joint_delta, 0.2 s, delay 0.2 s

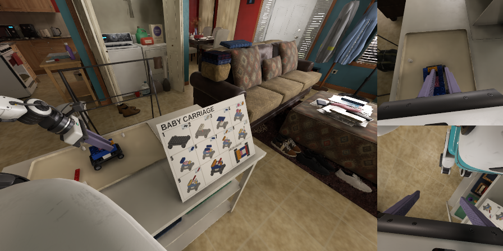R joints 114 52 -70 136 -51 104 -88, 242 -185 285, 0 0 -100, 0 100 0, 128. L joints 37 127 -80 108 -30 31 -69, 279 577 93, 47 -14 -87, -27 -96 0, 29. Torso joints 327. Base. Head 35 38. Camera 141 50 529, 65 45 -62, 57 -82 0

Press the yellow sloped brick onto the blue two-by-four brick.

R500501500500500500500500 L486530516513506505526526 B500500500
